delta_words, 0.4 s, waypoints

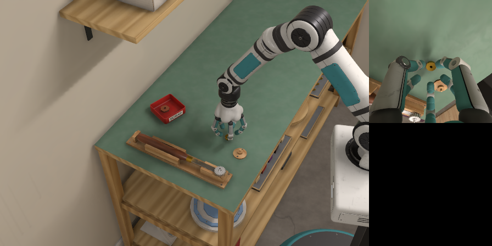R 106 1342 1220, 0 100 0, 64 -1 -77, 46, tips 0 -31 147, 29 -10 147, 19 25 146, -18 25 147, -30 -10 147. Base. Camera 1393, -3 73 69, 100 5 0

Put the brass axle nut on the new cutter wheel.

R right 1 away 2 tipaway 0 open 1t500500500i500500500m500500500r500500500l499500500 B500500500
